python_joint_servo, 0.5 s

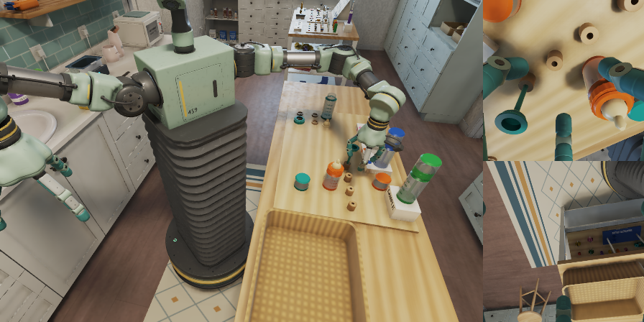R joints 6 117 10 107 -99 119 70, 321 -469 393, 0 0 -100, 0 100 0, 142, tips 0 -82 147, 71 41 147, -71 41 147. L joints 91 58 -95 88 -122 104 -62, 515 394 153, 0 0 -100, 50 -86 0, 71, tips 0 44 146, 38 -22 147, -38 -22 147. Torso joints 432. Base. Camera 787 -364 780, -58 45 -68, 61 79 0
right.servo_j([0.101, 2.047, 0.180, 1.871, -1.729, 2.068, 1.223])
right.gripper.move(0.142)
right.move_thumb(0.000, -0.082, 0.147)
right.move_index(0.071, 0.041, 0.147)
right.move_middle(-0.071, 0.041, 0.147)
left.servo_j([1.583, 1.010, -1.654, 1.543, -2.124, 1.809, -1.079])
left.gripper.move(0.071)
left.move_thumb(0.000, 0.044, 0.146)
left.move_index(0.038, -0.022, 0.147)
left.move_middle(-0.038, -0.022, 0.147)
torso.move(0.432)
base.move(0.000, 0.000, 0.000)

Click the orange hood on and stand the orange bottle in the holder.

left.servo_j([1.440, 0.914, -1.547, 1.138, -2.154, 1.765, -0.406])
left.gripper.move(0.072)
left.move_index(0.038, -0.022, 0.146)
